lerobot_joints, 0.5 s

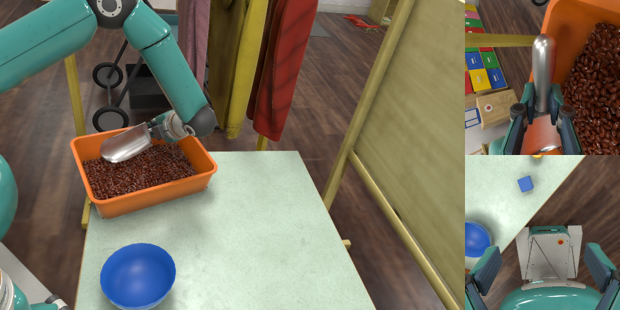R joints -31 53 53 -17 86 34, 551 32 281, 0 0 -100, 0 -100 0, 96. L joints 50 36 100 -58 79 -105, 163 586 97, -79 16 -59, 59 -3 -80, 16. Torso joints 288. Camera 759 22 684, -40 67 -62, 79 59 13
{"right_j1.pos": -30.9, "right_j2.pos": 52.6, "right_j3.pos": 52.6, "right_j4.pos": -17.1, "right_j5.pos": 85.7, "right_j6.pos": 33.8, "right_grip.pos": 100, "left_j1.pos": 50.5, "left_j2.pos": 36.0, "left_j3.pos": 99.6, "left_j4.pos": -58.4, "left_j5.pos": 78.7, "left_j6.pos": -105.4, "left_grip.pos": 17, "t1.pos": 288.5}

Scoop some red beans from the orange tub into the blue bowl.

{"right_j1.pos": -30.9, "right_j2.pos": 52.6, "right_j3.pos": 52.6, "right_j4.pos": -17.1, "right_j5.pos": 85.7, "right_j6.pos": 33.8, "right_grip.pos": 100, "left_j1.pos": 51.1, "left_j2.pos": 40.3, "left_j3.pos": 98.0, "left_j4.pos": -59.3, "left_j5.pos": 76.9, "left_j6.pos": -103.2, "left_grip.pos": 0, "t1.pos": 288.5}
